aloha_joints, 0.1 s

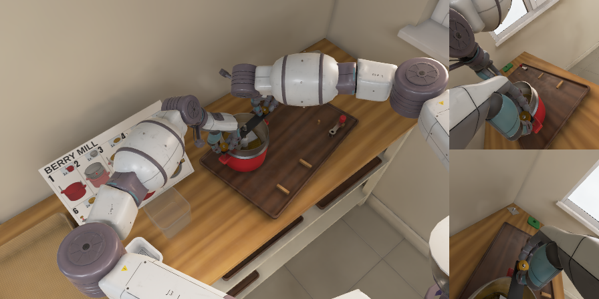R joints 109 9 -104 70 68 -102 128, 826 -2 179, 0 -1 -100, 36 -93 1, 23, tips 21 36 153, 34 79 154, 9 79 155. L joints 101 51 -91 92 112 -57 -46, 722 183 178, 0 0 -100, -20 98 0, 22, tips 22 -36 153, 34 -77 154, 9 -80 155. Torso joints 525. Base. Camera 65 381 1146, 54 -17 -82, -32 -95 -2
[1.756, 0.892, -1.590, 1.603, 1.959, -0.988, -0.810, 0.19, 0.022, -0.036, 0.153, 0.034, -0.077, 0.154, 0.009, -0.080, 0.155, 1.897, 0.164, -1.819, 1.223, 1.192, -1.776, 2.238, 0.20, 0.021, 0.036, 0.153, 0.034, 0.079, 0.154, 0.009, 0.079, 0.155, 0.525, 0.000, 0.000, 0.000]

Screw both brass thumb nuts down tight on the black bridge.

[1.779, 0.921, -1.625, 1.672, 1.837, -0.888, -0.555, 0.20, 0.022, -0.036, 0.153, 0.034, -0.078, 0.154, 0.009, -0.081, 0.155, 1.911, 0.211, -1.830, 1.313, 1.135, -1.691, 2.118, 0.21, 0.021, 0.035, 0.153, 0.034, 0.080, 0.155, 0.009, 0.080, 0.155, 0.525, 0.000, 0.000, 0.000]
